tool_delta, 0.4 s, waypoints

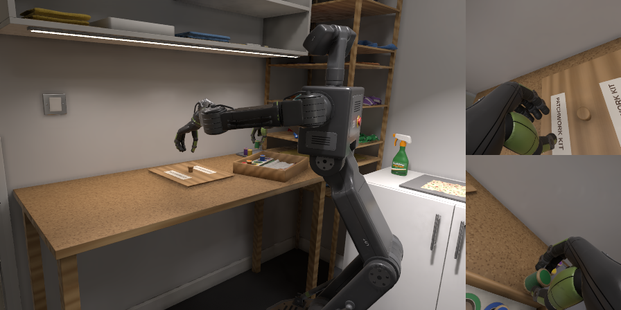R 147 337 1840, -14 98 12, -76 -18 62, 23, tips 15 28 124, 24 65 125, 6 66 125, -10 43 56, -22 42 51. L -196 317 1511, 0 100 0, 91 0 -42, 31, tips 15 -24 124, 21 -70 125, 4 -70 126, -13 -70 122, -27 -72 109. Base. Camera 453, 1 22 98, 100 -3 0

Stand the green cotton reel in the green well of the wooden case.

R552455494501502493485t500509498i499497500m500494498r500500499l501499501 L500500500t500500500i500500500m500500500r500500500l500500500 B500500500
